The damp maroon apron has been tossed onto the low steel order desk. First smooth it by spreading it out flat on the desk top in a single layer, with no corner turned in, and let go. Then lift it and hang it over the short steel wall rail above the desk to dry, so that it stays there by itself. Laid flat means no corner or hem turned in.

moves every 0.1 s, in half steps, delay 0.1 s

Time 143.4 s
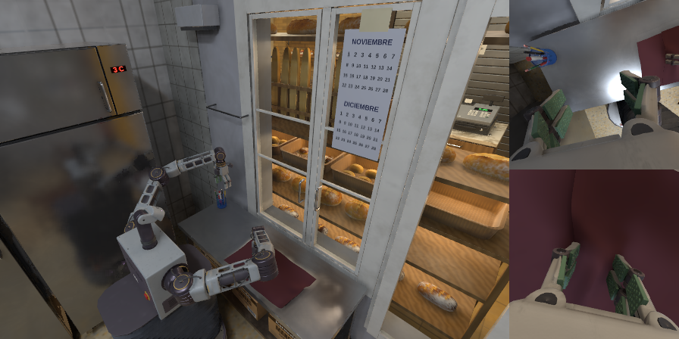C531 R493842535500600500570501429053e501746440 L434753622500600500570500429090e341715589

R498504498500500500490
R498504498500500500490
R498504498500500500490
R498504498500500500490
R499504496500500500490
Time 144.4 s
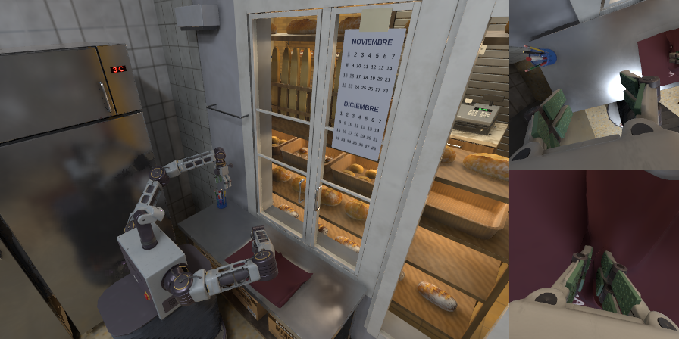C531 R493842534500600500571500429018e501746440 L434753622500600500570500429090e341715589

R500506498500500500495
R500506498500500500495
R498506498
hold
hold
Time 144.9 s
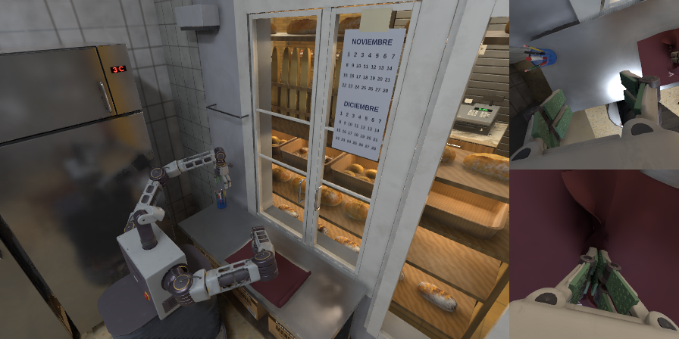C531 R493842534500600500571500429003e501746440 L434753622500600500570500429090e341715589

hold
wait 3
R498500498
R501492496
R503476492500502500500
R508456489
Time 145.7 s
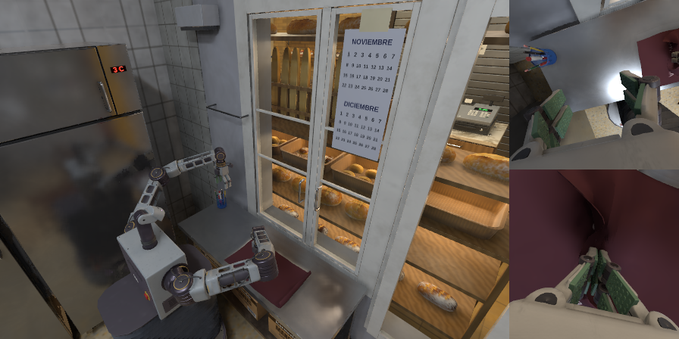C531 R493841534500600500570500429003e501745439 L434753622500600500570500429090e341716589

R513438484
R519426479
R524418471
R529414466e498466457
R536408461
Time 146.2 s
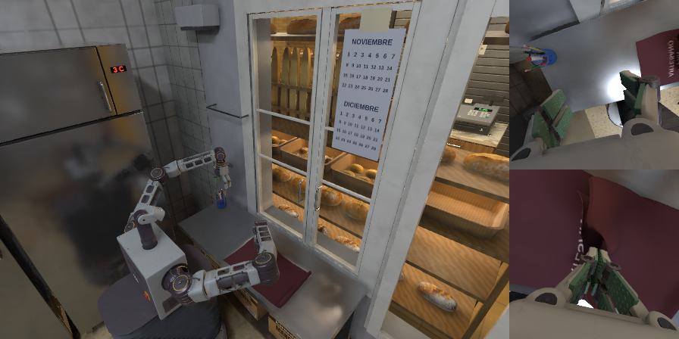C531 R498824529500600500570500428003e502740432 L434753622500600500570500429090e341715589

R539406457
R541410454
R546414448
R551422445
R555426441
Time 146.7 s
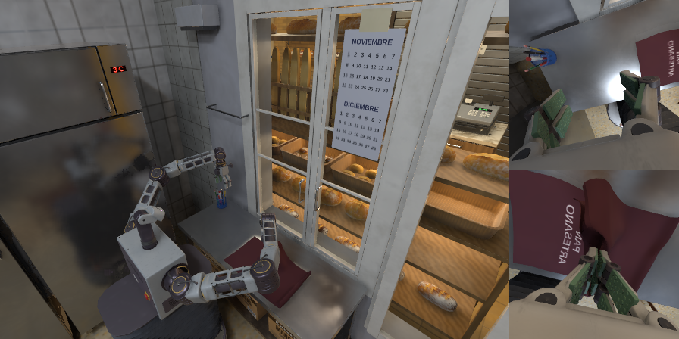C531 R511800516500600501570500428003e500733414 L434753622500600500570500429090e341716589

R560430438
R562434434e492492458
R560442434e491492462
R561448432
R563458432
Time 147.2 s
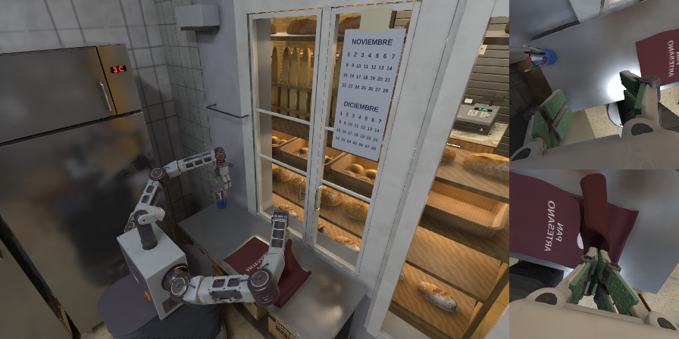C531 R525785501500600500570500429003e499732403 L434753622500600500570500429090e341715589

R563466432
R556474437
R546480448
R532486464
R517492478
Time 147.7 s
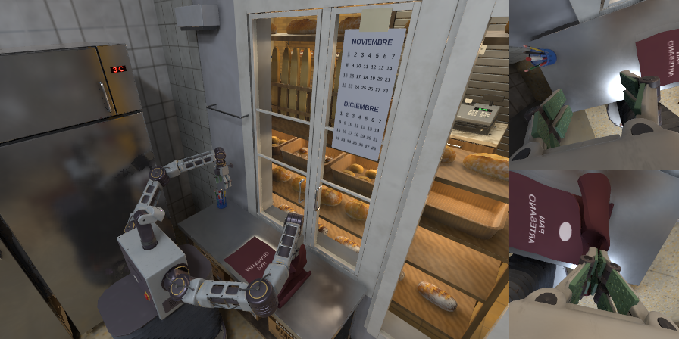C531 R541779485500600500570500428003e497734394 L434753622500600500570500429090e341716589

R505494491
hold
hold
hold
hold
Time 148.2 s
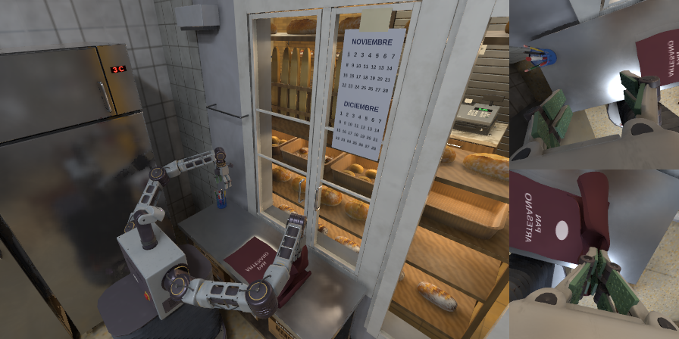C531 R542778484500600500570500428003e497735393 L434753622500600500570500429090e341716589

hold
hold
hold
hold
hold
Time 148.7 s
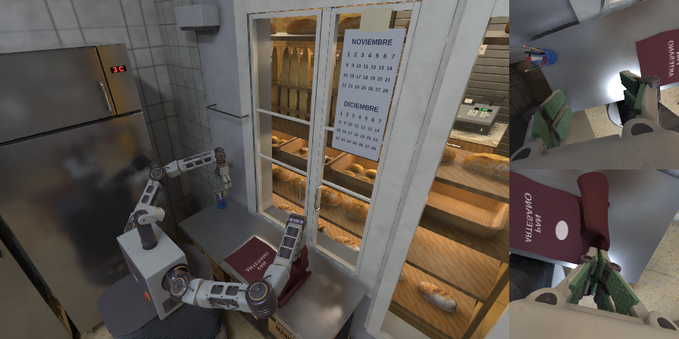C531 R542778484500600500570500428003e497735393 L434753622500600500570500429090e341716589

hold
hold
hold
hold
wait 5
R501488496500502500500
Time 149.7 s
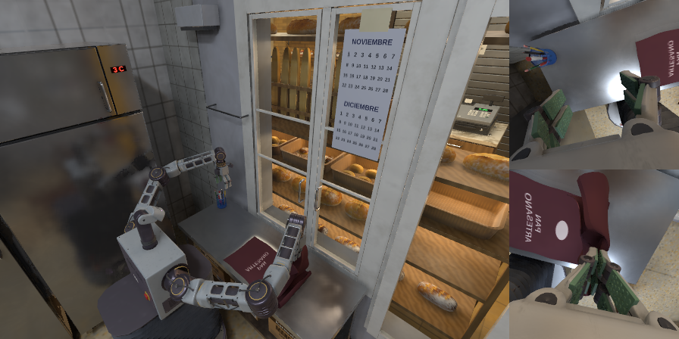C531 R542778484500600500570500428003e497735393 L434753622500600500570500429090e341716589

R507478491500504500500
R517460482500508500500e497484506
R526448474500512500500
R534444463500516500500
R543456454500518500500
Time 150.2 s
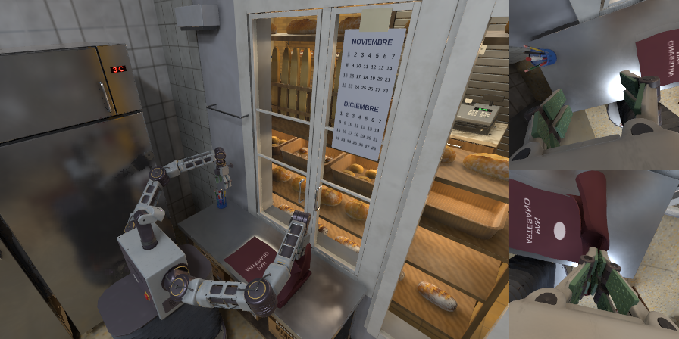C531 R547769479500600500564500423003e496732393 L434753622500600500570500429090e341716589

R552486447500518500500
R555514441500516498500
R558538438500514498500
R556548437498512498500
R555554441496510497500e501514494
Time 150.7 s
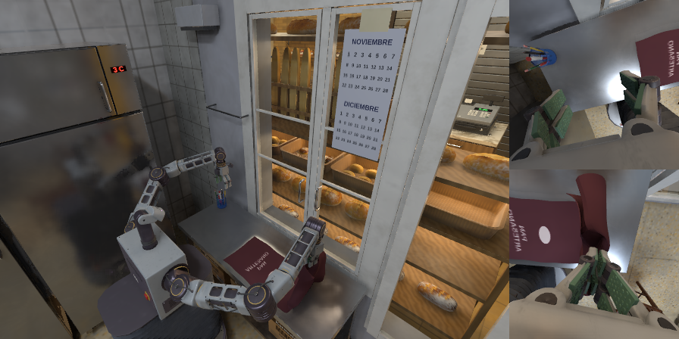C531 R561772465500600500553500415003e496735390 L434753622500600500570500429090e341716589

R551556445495506495500e501512496
R548556448495504493500e501512496
R548560448493502491500
R548560450492500489500
R546562450490500488500
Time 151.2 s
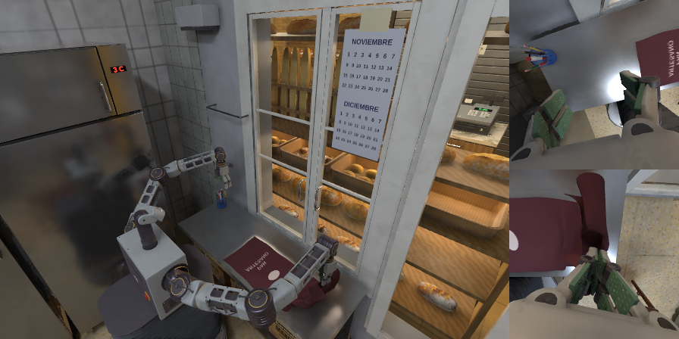C531 R576790450505600495549493413003e496740387 L434753622500600500570500429090e341716589

R545560452489500490500
R545558454491500491500
R545556454490498488500
R543556454490498488500
R543556454488498488500
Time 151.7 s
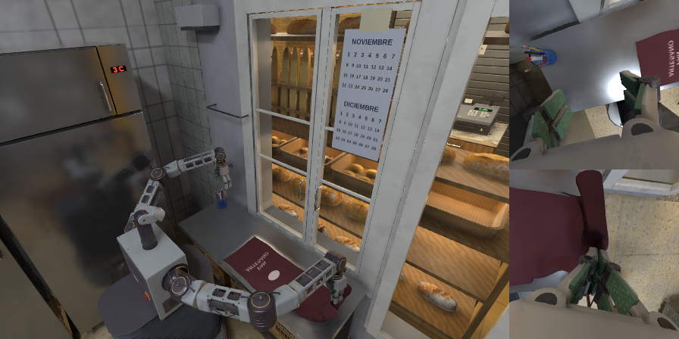C531 R588805439512598486549482415003e497743388 L434753622500600500570500429090e341716589

R543556456488496488500
R543552458488494486500
R541550457488494486500
R541548457486494488500
R543548458486494488500
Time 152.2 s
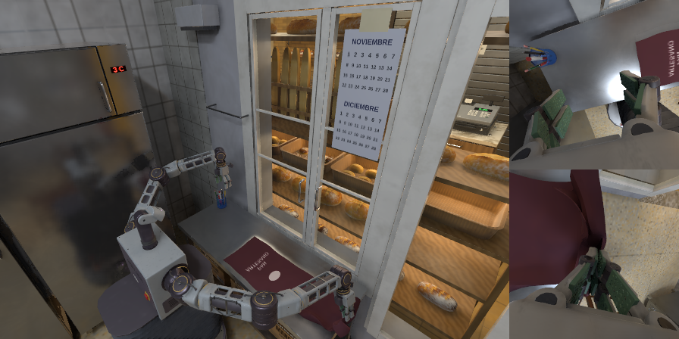C531 R600820427522595477549468419003e498748391 L434753622500600500570500429090e341716589

R543544458485490490500
R543542456485488492500
R543536454487486492500
R543532456487486494500
R538526459489488494500
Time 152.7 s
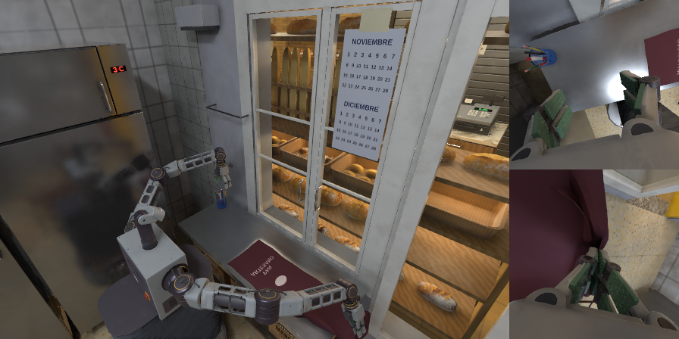C531 R612832415531589468554455429003e501753399 L434753622500600500570500429090e341716589

R533520468490488497500
R522510477494492497500
R512502488496496497517
R505498495498498498500
hold
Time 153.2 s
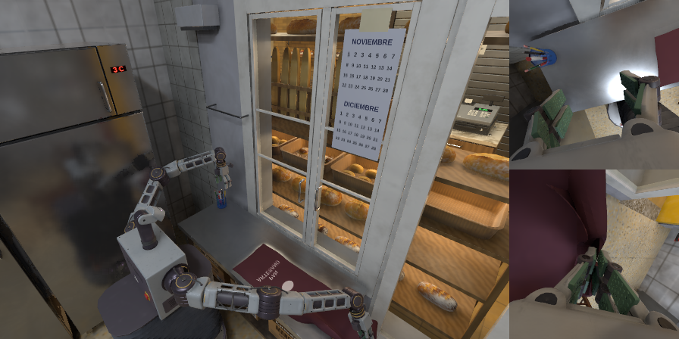C531 R619837408535587465558450435020e503760407 L434753622500600500570500429090e341716589

R496496501
R494496501500500500520
hold
R496494499
hold
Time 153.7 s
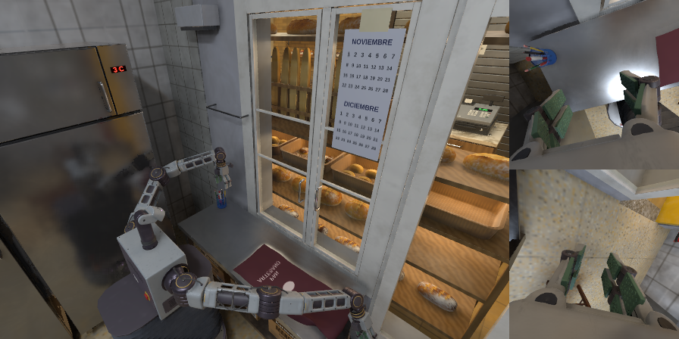C531 R619837409535587465558450436040e503760407 L434753622500600500570500429090e341716589

R496492501
R492484503
R489470506500500500507
R482444513
R472424524500500500509
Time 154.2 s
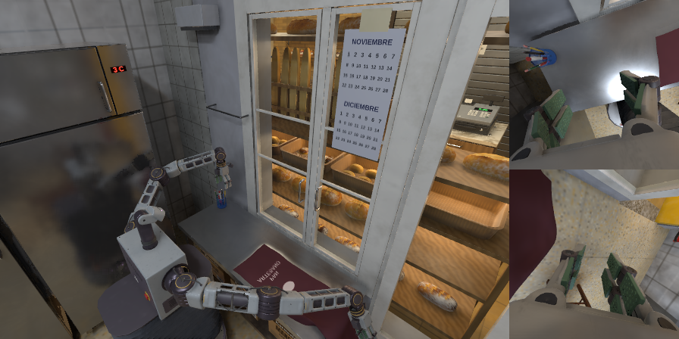C531 R618834410535587465558450436045e502758406 L434753622500600500570500429090e341716589

R458424538504500503500
R444438552505500507500
R432462565509500509500
R422478575510498512500
R417490581512498512500
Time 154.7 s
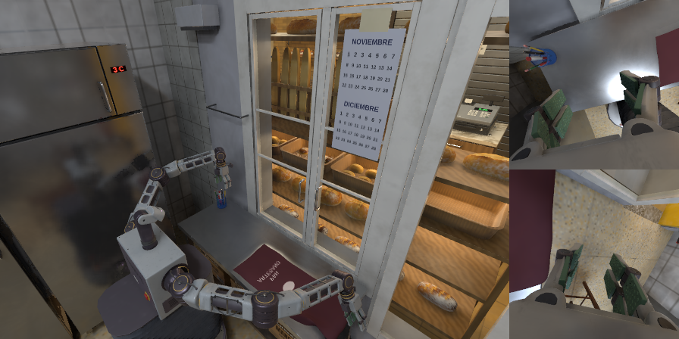C531 R605819422532590469560455434050e499749393 L434753622500600500570500429090e341716589

R413490584512500514500
R413492584512500514500e497488495
R415490584512500514500
R415492582512500514500
R418492579512498514500
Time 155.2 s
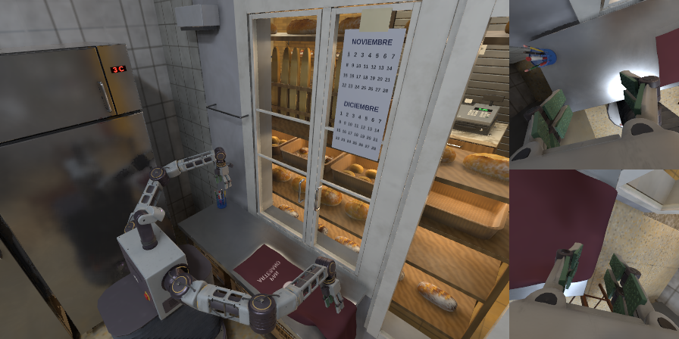C531 R583817443522595478565469431050e497747387 L434753622500600500570500429090e341716589

R418492579512498514500
R415492582514500514500
R415492584514500514500
R415492584512498514500e507490521
R413492584512498514500e508486525
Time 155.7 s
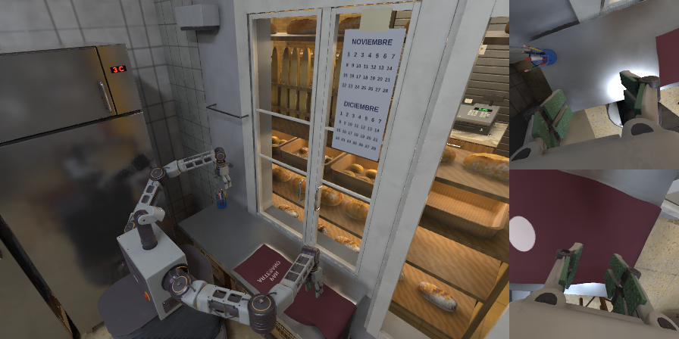C531 R562816464512599489568484429050e497747387 L434753622500600500570500429090e341716589

R415490582512500514500
R422490577512500512500
R429492568511498510500
R448494549509498507500
R467496532505500507500
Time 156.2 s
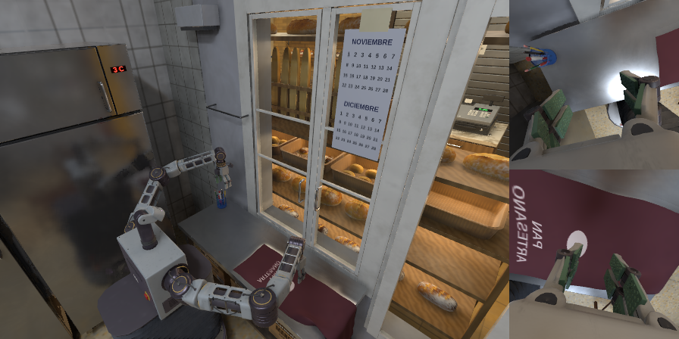C531 R543815483502600498570497429050e498745392 L434753622500600500570500429090e341716589

R486496514
hold
hold
hold
hold
R491508507
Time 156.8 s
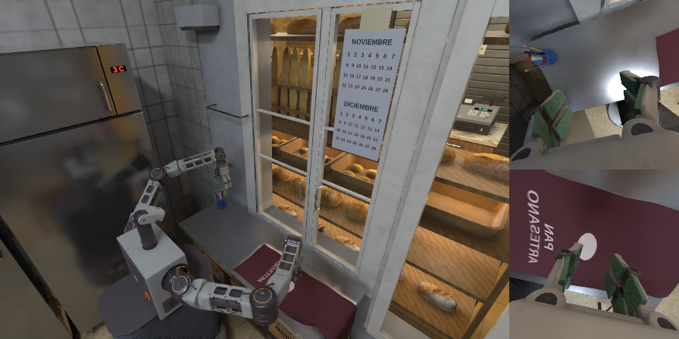C531 R540815486500600500570500429050e499745393 L434753622500600500570500429090e341716589

R482522513
R468542526
R457556534
R452564539e511508536
R454566538e511508538
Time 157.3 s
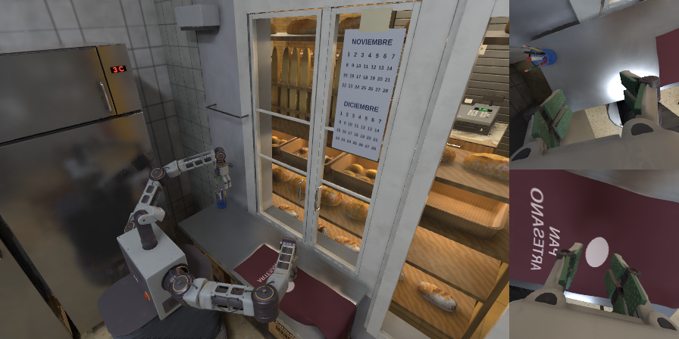C531 R533825492500600500570500429050e500746397 L434753622500600500570500429090e341716589

R466560527502500500500e509510534
R475554517
R489540506
R496532501
R500518500
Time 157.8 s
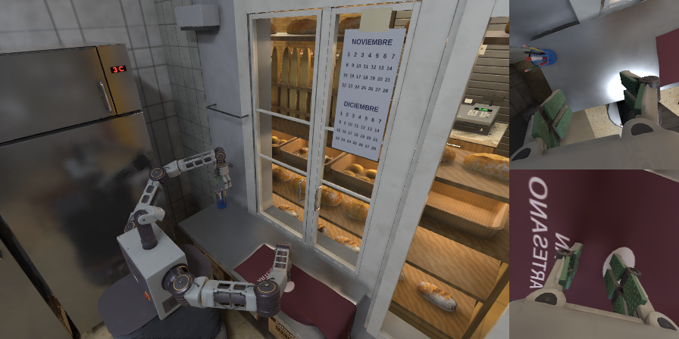C531 R527841497500600500570500429050e502749404 L434753622500600500570500429090e341715589

R498506500
R498498500
hold
hold
R500498498
R503500494
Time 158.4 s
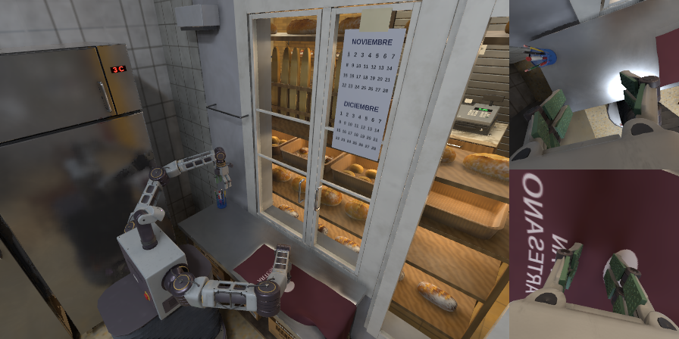C531 R527842497500600501570501429050e502750404 L434753622500600500570500429090e341715589

R508502489
R517502482
R526502474498500500500
R536502465
R541502457
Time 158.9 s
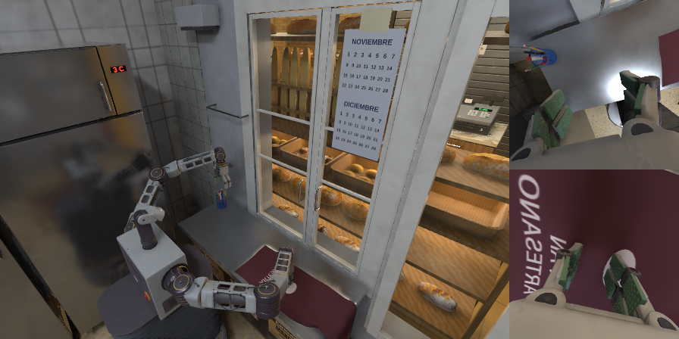C531 R531842493500600500570500429050e502750402 L434753622500600500570500429090e341716589

R547502452
R552502447
R555502445
R555502445
R554502447
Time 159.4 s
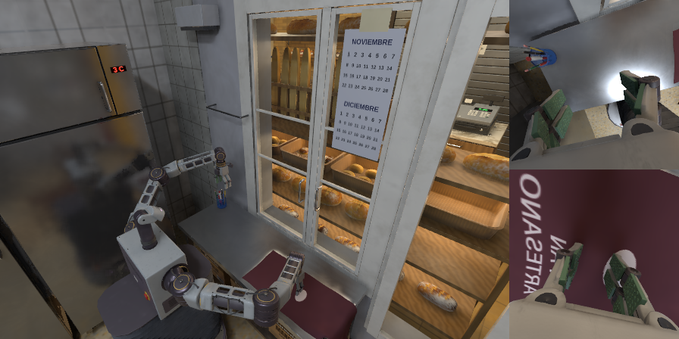C531 R544842481500600500570500429050e500752396 L434753622500600500570500429090e341716589

R552502449
R547502454
R538502459
R531502466
R522502473
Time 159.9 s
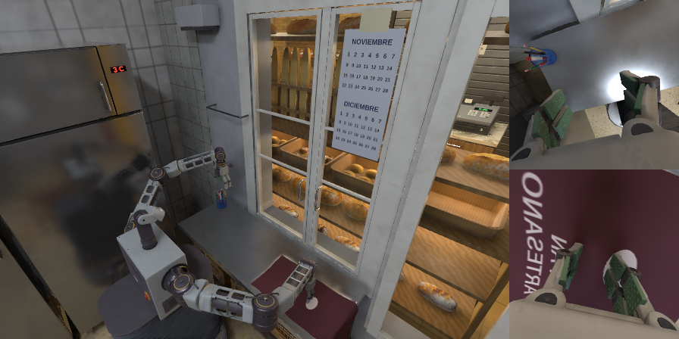C531 R557842470500600500570500429050e499753392 L434753622500600500570500429090e341716589

R513502482
R506502489
hold
hold
hold
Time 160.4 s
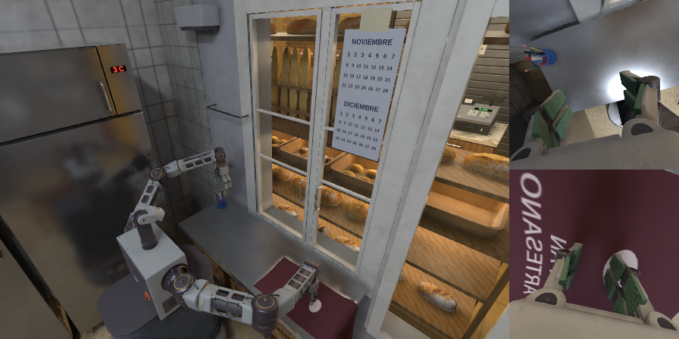C531 R559842468500600500570500429050e499754392 L434753622500600500570500429090e341716589

hold
hold
hold
hold
hold
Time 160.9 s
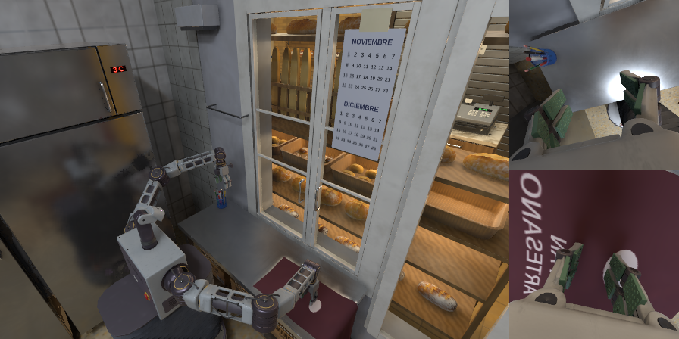C531 R559842468500600500570500429050e499754391 L434753622500600500570500429090e341716589

hold
hold
hold
hold
hold
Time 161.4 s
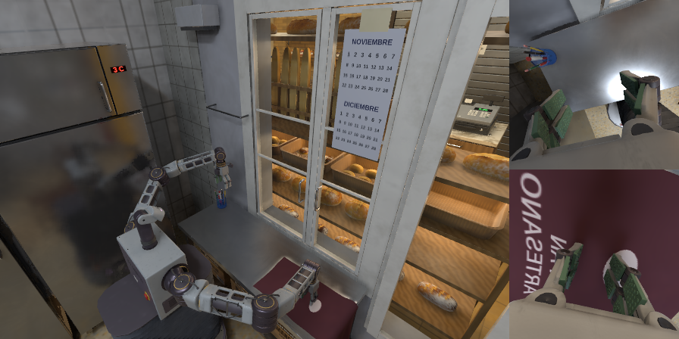C531 R559842468500600500570500429050e499754392 L434753622500600500570500429090e341716589

R498502500
R493502505
R486502512
R476502523
R467502534
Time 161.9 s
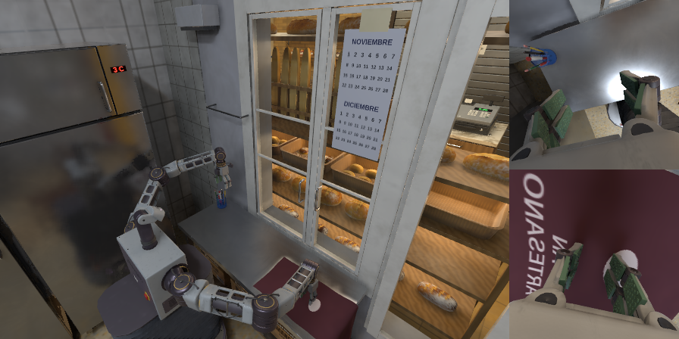C531 R558842469500600500570500429050e499754392 L434753622500600500570500429090e341716589

R457502544500500500500
R447500555
R438500564
R433502569
R433502571500502500500
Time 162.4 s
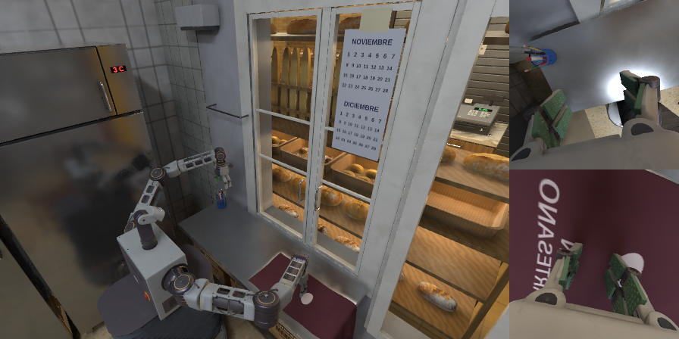C531 R546842482501600499570499428049e500753396 L434753622500600500570500429090e341716589

R431500573
R431500571
R433502571
R435502569
R433502569
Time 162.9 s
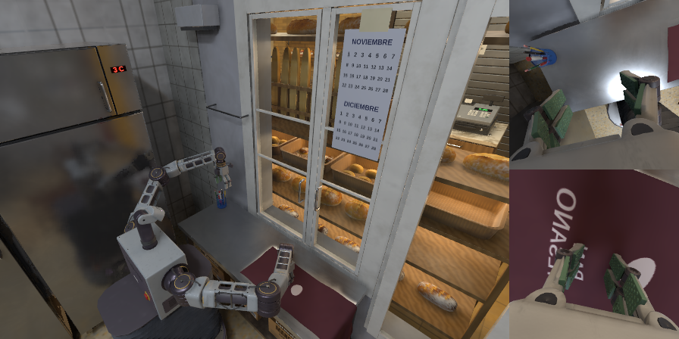C531 R530842500501600499569499428049e502753406 L434753622500600500570500429090e341716589

R433502569
R433502569
R433502569
R433502569502502500500
R435502569
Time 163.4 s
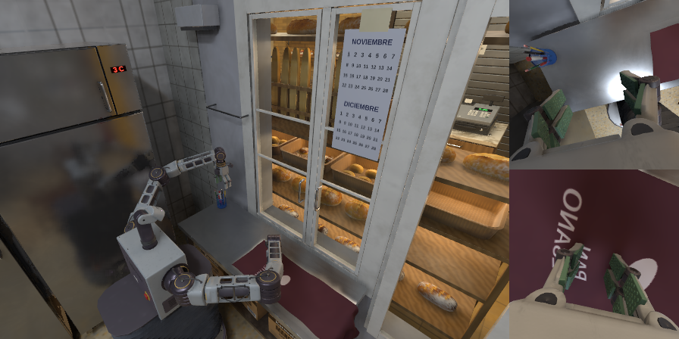C531 R514842517501600499569499428049e504753419 L434753622500600500570500429090e341716589

R435502569
R435502569
R434502567
R434502567
R433502569
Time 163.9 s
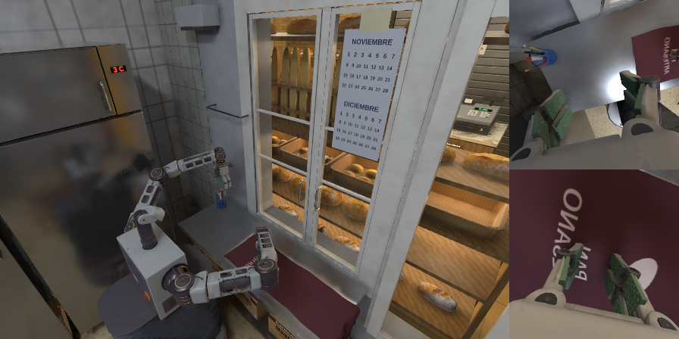C531 R498842535501600500568499427049e502755436 L434753622500600500570500429090e341716589

R433502569
R435502569
R433502569
R433502571
R433502569502502500500
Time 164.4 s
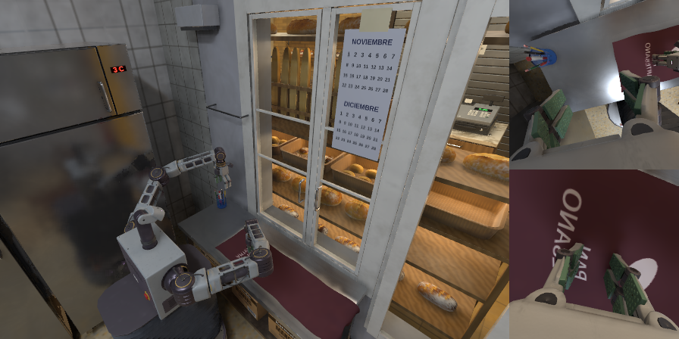C531 R480842554500600500569499427049e496757458 L434753622500600500570500429090e341715589

R436502565
R443502558
R452502550
R460502539
R470502528
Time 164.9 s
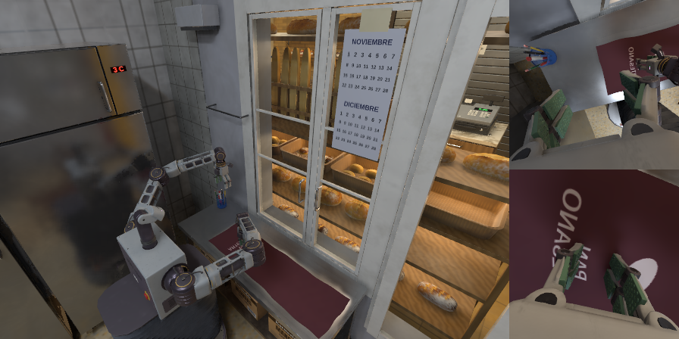C531 R467842568500600500568500427049e488759470 L434753622500600500570500429090e341715589

R481502517
R488502510
hold
hold
hold
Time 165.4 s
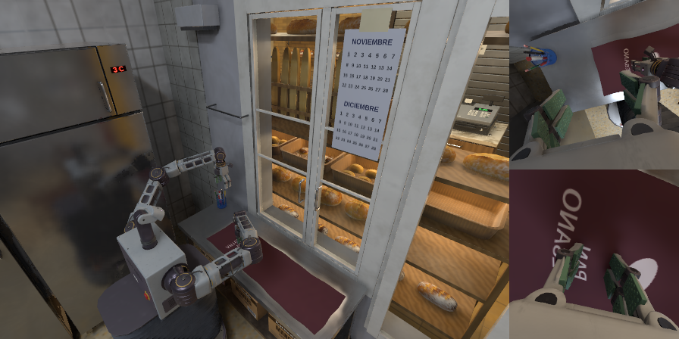C531 R463842571500600500568500426049e485759475 L434753622500600500570500429090e341715589

R498492498
R499482496
R503464490
R511448479
R520440460 L503498490
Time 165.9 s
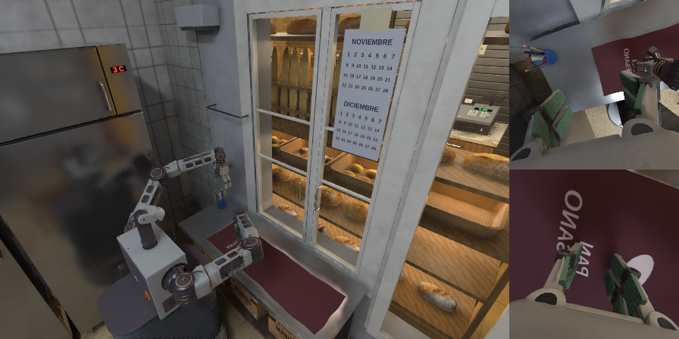C531 R464838570500600500568500426050e486758474 L434753622500600500570500429090e341716589

R527442441500498500500 L506504485
R538448421 L516512472
R544454407498498502500 L524518461
R549456402498498502500 L534524446
R547458402 L540530437e529502494
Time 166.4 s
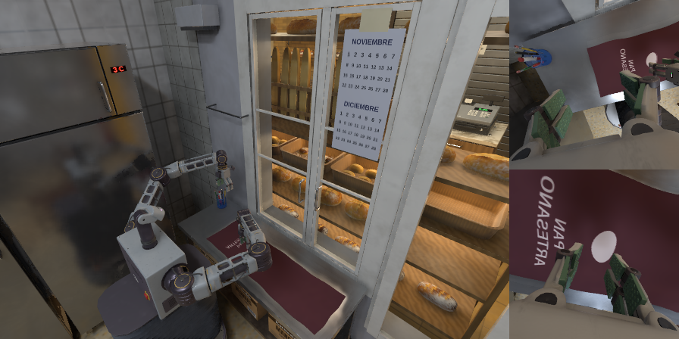C531 R473825553500600501569500427050e496750457 L438757616500600500570500429090e342716589

R547460402498498502500 L545536430e534500491
R545462401498498502500 L547538428
R543468403 L547538428
R541472401e508488402 L545536430
R541476397 L545536430
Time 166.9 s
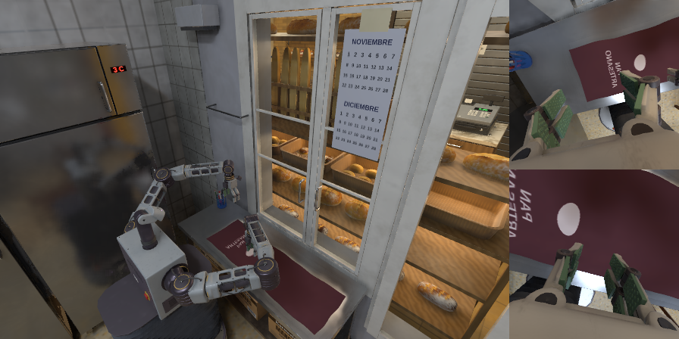C531 R485816528500600501570501429050e503747431 L450767599500600500570500429090e349717587

R542476395 L545538428e547504485
R542478393 L545540430
R542478395 L544538434
R540480395 L542546435
R540478397 L542552437
